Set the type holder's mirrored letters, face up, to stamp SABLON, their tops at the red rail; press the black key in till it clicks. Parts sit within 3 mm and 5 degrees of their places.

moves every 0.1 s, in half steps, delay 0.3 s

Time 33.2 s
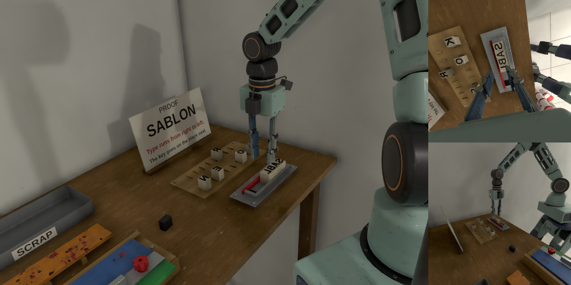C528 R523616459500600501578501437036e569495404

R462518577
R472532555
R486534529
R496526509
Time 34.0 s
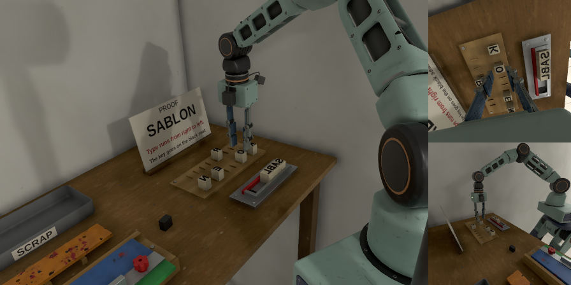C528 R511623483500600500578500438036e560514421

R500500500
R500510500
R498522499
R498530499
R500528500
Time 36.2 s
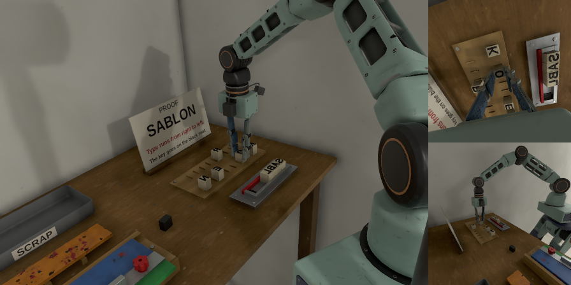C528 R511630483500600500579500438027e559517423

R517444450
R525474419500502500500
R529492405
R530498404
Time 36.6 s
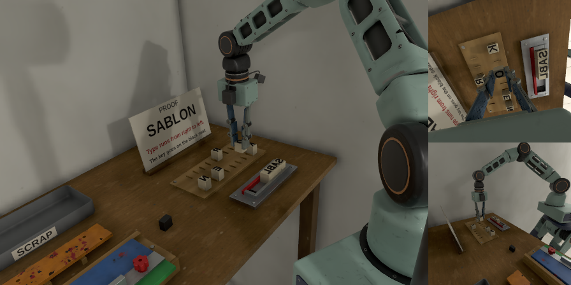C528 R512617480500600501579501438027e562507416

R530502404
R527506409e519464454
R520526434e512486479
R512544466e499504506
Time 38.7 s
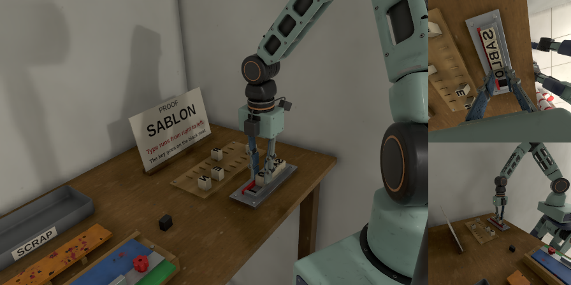C528 R523629448499600500578500437027e567496406

R500502500500500500509
hold
hold
R500496500
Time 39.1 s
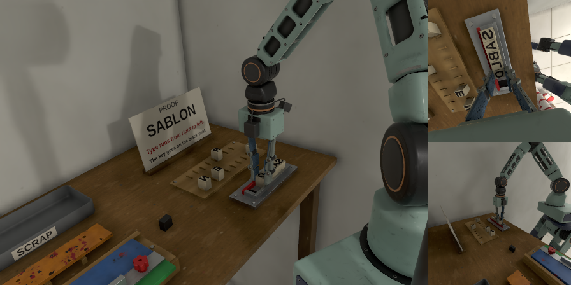C528 R523630448500600500578500437032e567496406

R500486500
R500470500
R493446501
R479432501
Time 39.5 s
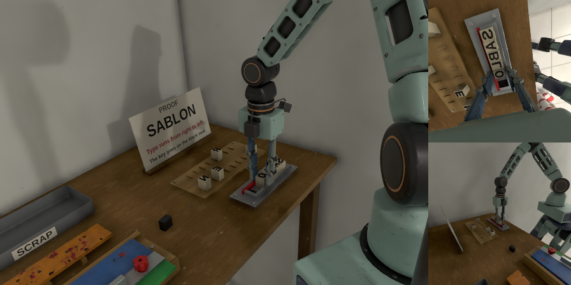C528 R523629448500600500578500437036e567495405

R450450503
R418480506
R402498507
R400500506
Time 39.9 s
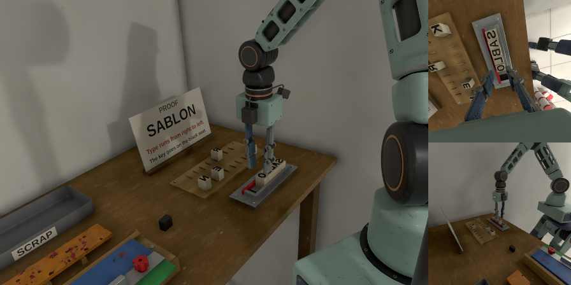C528 R520617448499600501578501437036e567491400

R403500505
R407506505500498500500
R429520504
R456532504502500501500
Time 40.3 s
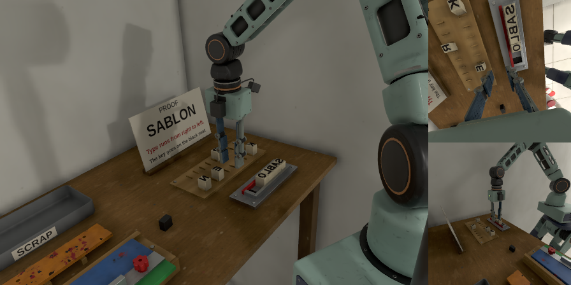C528 R499616449500600500578500437036e555497406

R479532501
R493524501
R500512500
hold
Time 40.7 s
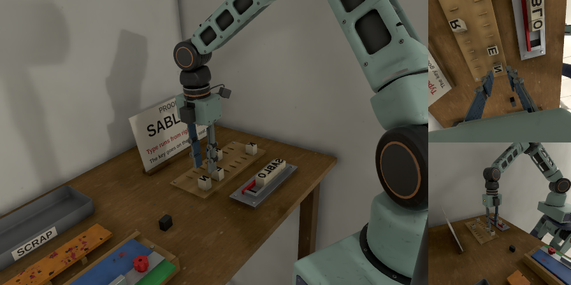C528 R485621450501600500578499438036e547504410

hold
hold
R500510500
R500522500
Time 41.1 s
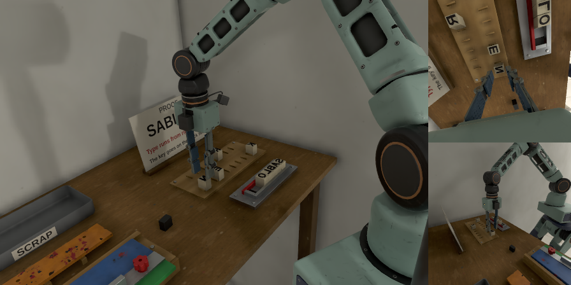C528 R485623450500600500578500438036e547504411

R500530500
R500528500
R500520500
R500512500
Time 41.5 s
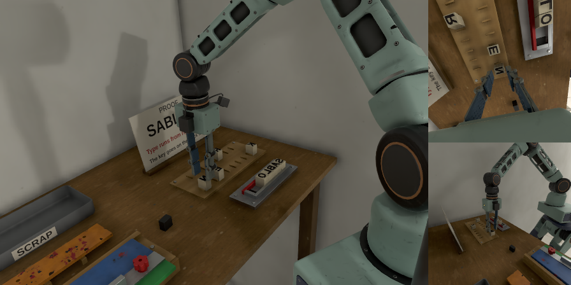C528 R485626450500600500578500438036e546506412

R500506500
hold
hold
R500500500500500500464
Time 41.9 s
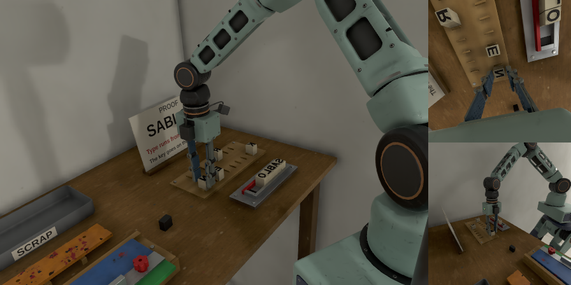C528 R485630450500600500578500438036e545508413

hold
hold
hold
hold
hold
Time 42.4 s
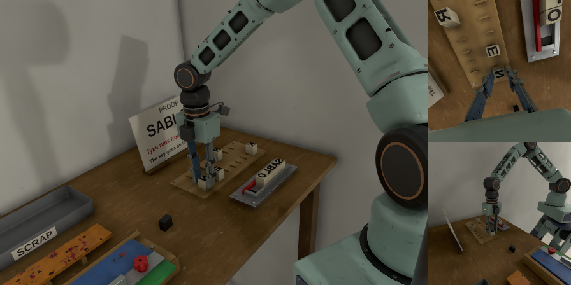C528 R485630450500600500578500438028e545508413

hold
hold
R505484498
R518470495
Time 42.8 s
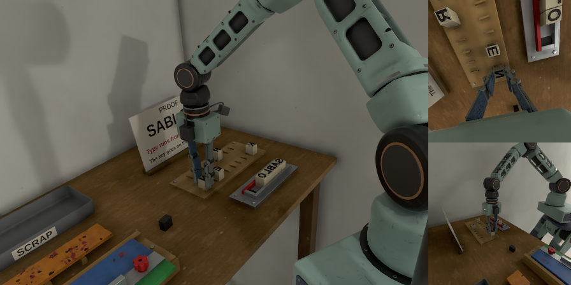C528 R485630450500600500578500438027e545508413

R547464489
R578468484
R596480479
R601492477
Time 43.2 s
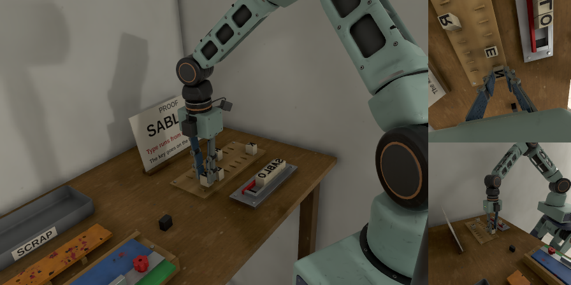C528 R490625449500600501578500438027e549503410

R593502480
R577506483
R552508487
R530510492
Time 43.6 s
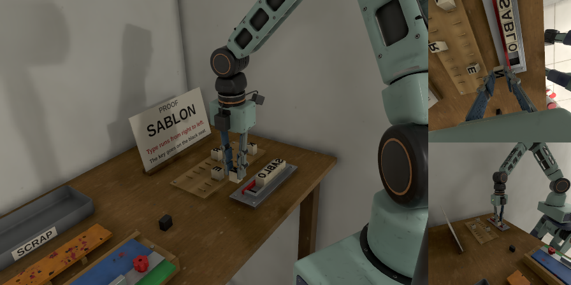C528 R511623444499600501578501438027e562494403

R512506497
hold
hold
hold
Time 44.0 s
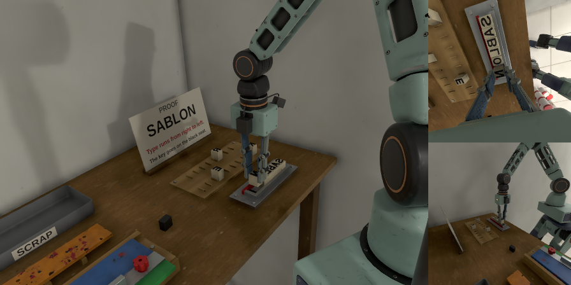C528 R519624442500600500578500438027e565492401

R501504503
R502510505499502502500
R503512504
R502512501500500500500
R502512501
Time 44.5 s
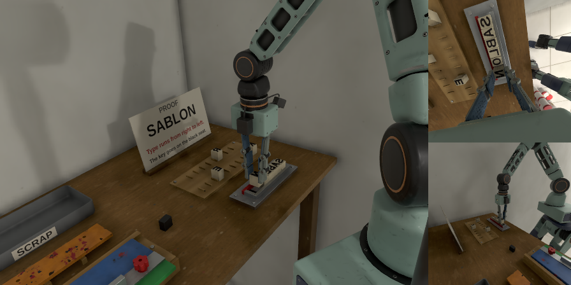C528 R519625443500600500578500438027e565493402

R501514503
R501512503
R501508503
R500504500
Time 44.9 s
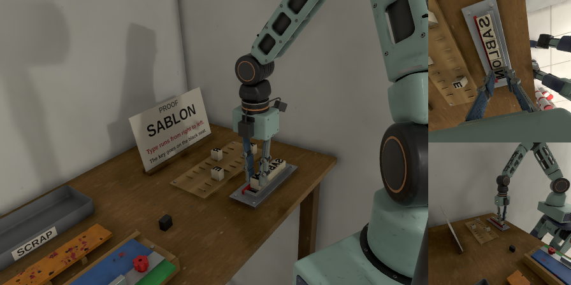C528 R520628443500600500578500437027e565494404

R500502500
hold
hold
R500502500500500500510
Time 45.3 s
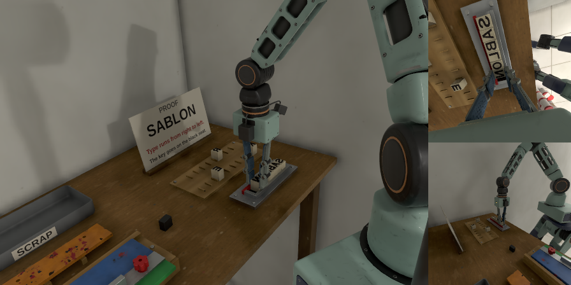C528 R520629443500600500578500437027e564495404

R500502500500500500509
hold
hold
R500490500
R500474500
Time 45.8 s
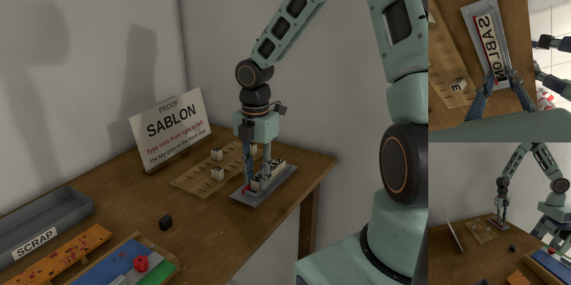C528 R520630444500600500578500437036e564495404

R484462492500510500500
R457456480500526500500
R429464467500544500500
R411482458500560500500
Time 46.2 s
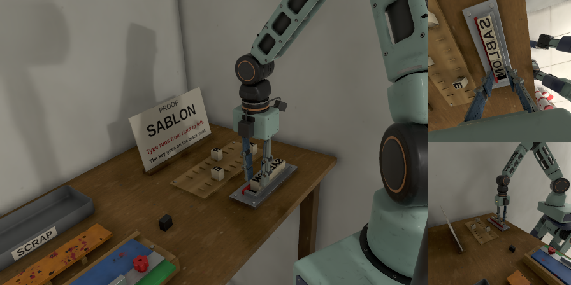C528 R518625443500600500576500435036e564493401

R405498453498574499500
R403502452498582499500
R400500453500584500500
R402500454500584500500e435510483
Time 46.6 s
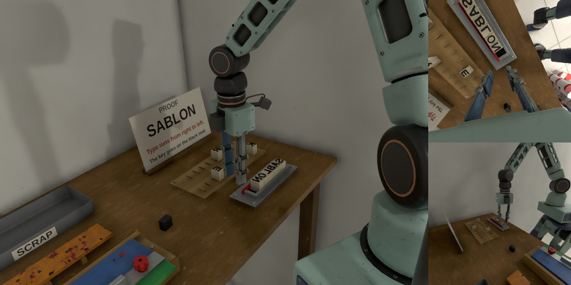C528 R500620434500600500542500409036e552490396

R403500452500584500500
R403502452500578500500
R410508456502564501500
R428520466500548500500
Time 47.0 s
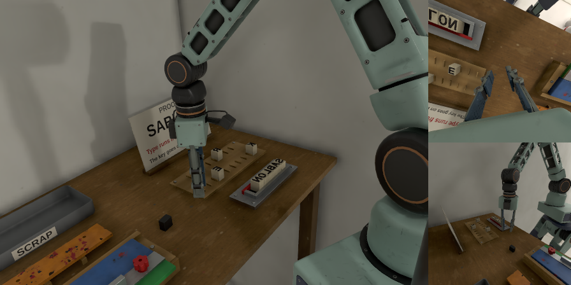C528 R479620424500600500479500402036e537493392

R453526478499530502500
R478528490501514503500
R496520498
hold
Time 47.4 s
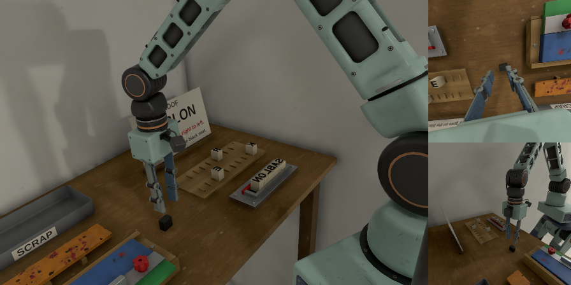C528 R463624416501600500445500417036e524498389

hold
hold
hold
R499510497498498499500
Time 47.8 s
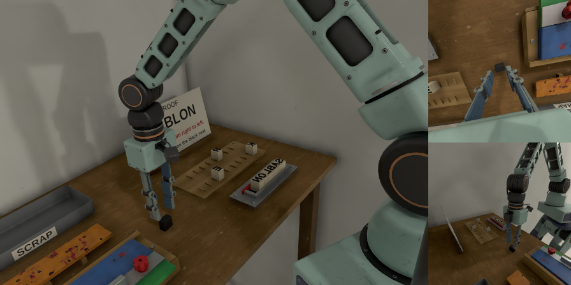C528 R462626416500600500443500418036e523499389

R497520496498496499500
R498526499
R500526500500498500500
R500518500
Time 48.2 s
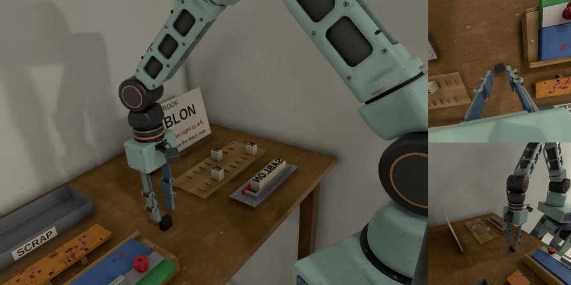C528 R462628415500600499444500417036e522500390

R500512500
hold
hold
R500500500502500501464
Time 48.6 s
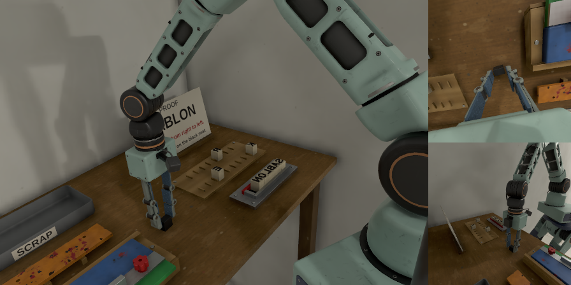C528 R462632415500600499445500416036e520502391

hold
R500500500500500500500
hold
hold
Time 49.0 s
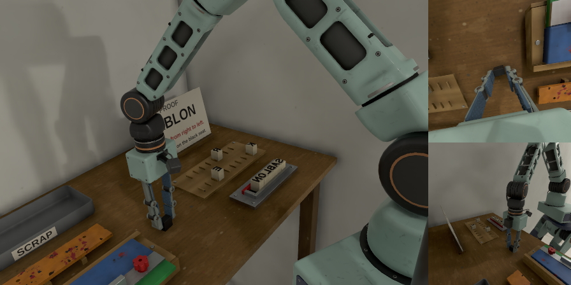C528 R462633415500600500445500416028e520502391

hold
hold
hold
R504484502500496500500
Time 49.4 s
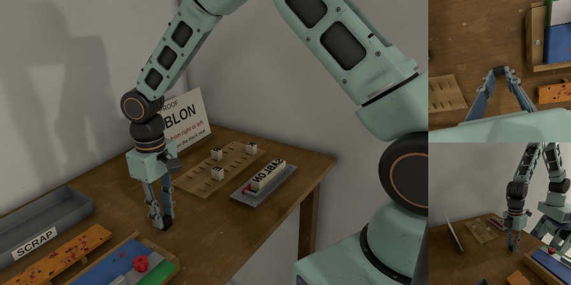C528 R462633415500600500445500416027e520502391

R513466506498488499500
R541454517498466499500
R570456531496444498500
R590470540495430497500
R597488543493420497500
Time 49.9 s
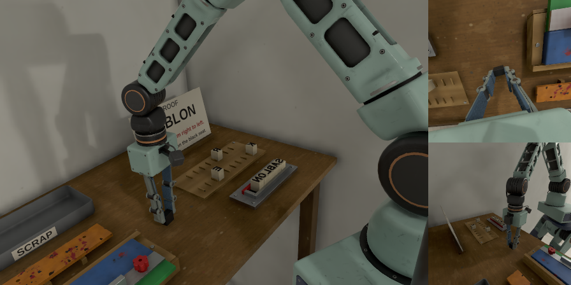C528 R466627417500600500456500410027e526498391

R596498541493414497500
R596500541493414497500
R595500542493416497500
R597502543492418498500
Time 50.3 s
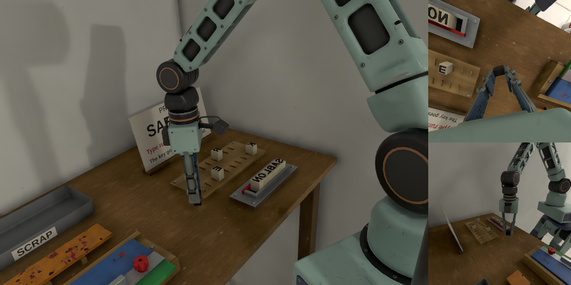C528 R486623426503600496514496401027e541494397

R589504537493432501500
R573506532496448500500
R552508522496466498500
R527510513498484499500
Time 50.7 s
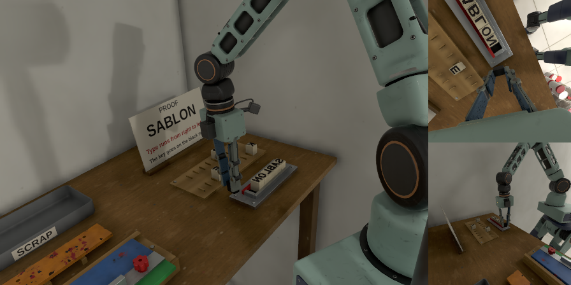C528 R507623435506600494566491425027e556494402

R513506506500494500500
hold
R500500500
hold
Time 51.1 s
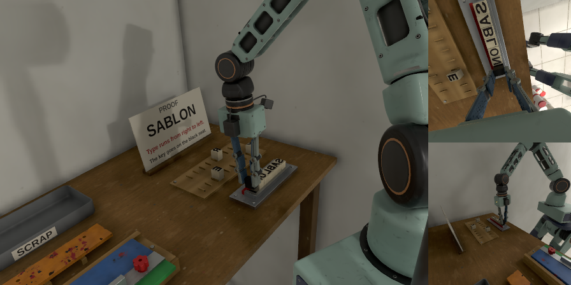C528 R515625438508599493578490438027e560495404

hold
R503504504
R504508506
R504510506
R501508503
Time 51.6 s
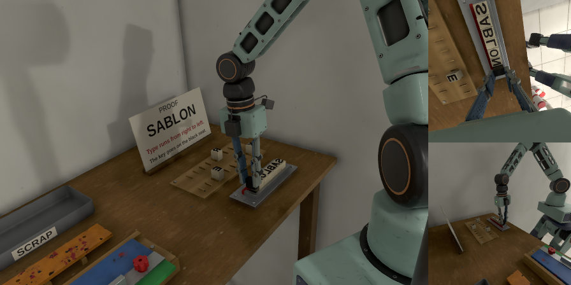C528 R515625438508599493578490438027e560495404

R497504501
R496502503502500501500
R500504500505500504500
R500504496508500511500
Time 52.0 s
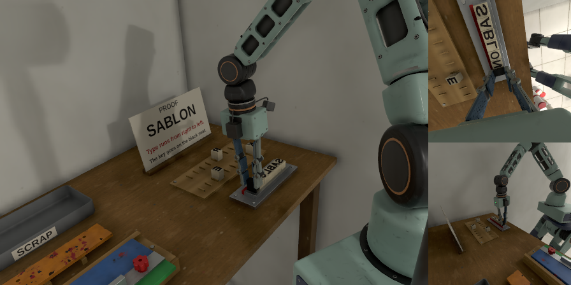C528 R515627439508599493578490438027e560496406

R500504496510500511500
R498504495506500510500
R497510496
R498514499
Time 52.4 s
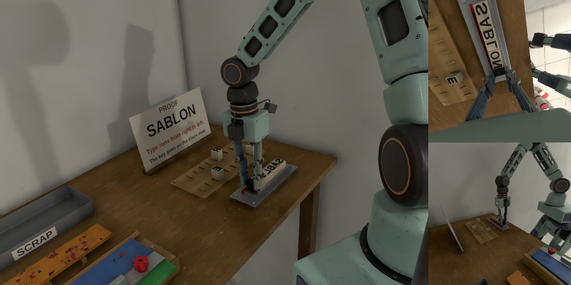C528 R516627439503600498578496437027e562494403

R498518499
R498518499
R498514499
hold
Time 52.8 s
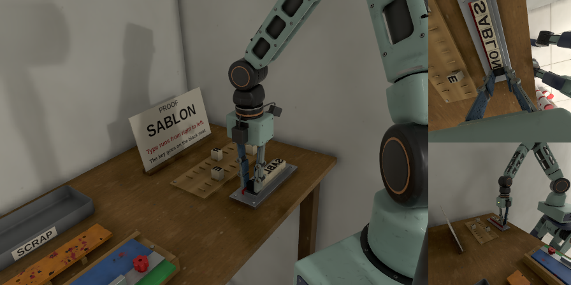C528 R516629439500600500578500437027e562494403

hold
R498504499
R500498500
hold
hold
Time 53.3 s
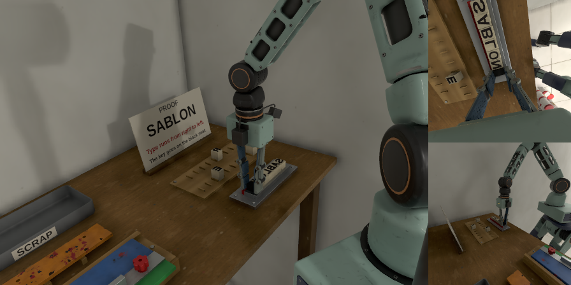C528 R516629439500600500578500437027e562494403

R498496499500500500510
R498496499500500500509
R500498500
hold
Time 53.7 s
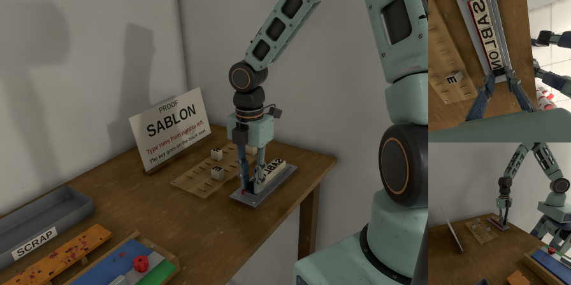C528 R516629439500600500578500437027e562494403

R502494501
R500482500
R501462498500500500522
R502438496
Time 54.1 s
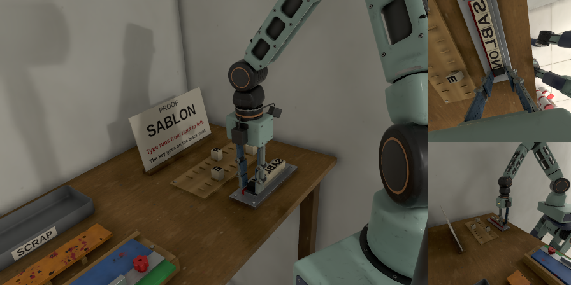C528 R516629439500600500578500437036e562494402

R506422492500500500540
R511420481500500500532
R518428471500500500539
R520444467
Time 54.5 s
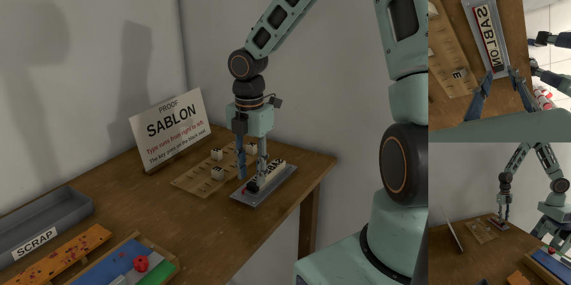C528 R516618438500600500578500437055e566488394

R515462472
R509478482
R504488491
R504496497
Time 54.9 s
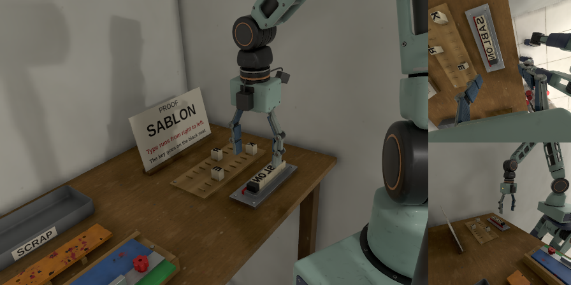C528 R520604432499600501578501437100e568480379

hold
hold
hold
hold
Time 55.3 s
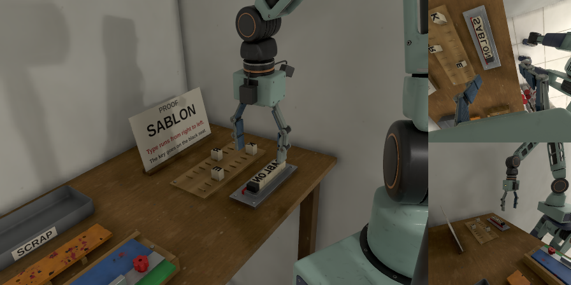C528 R521601430500600500578501437100e568479377

hold
hold
hold
hold
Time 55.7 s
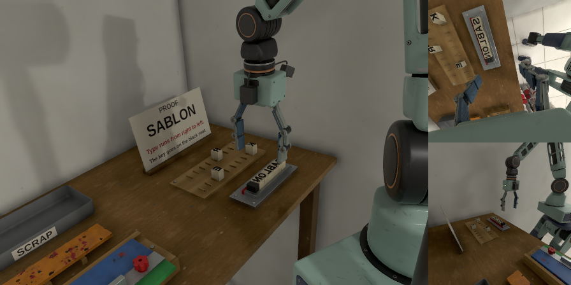C528 R521601430500600500578500437101e568480377

hold
hold
hold
hold
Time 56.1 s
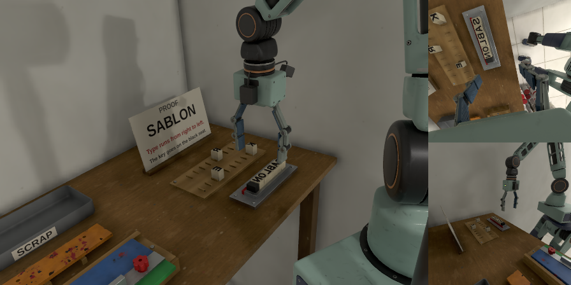C528 R521601430500600500578500437101e568480377

done
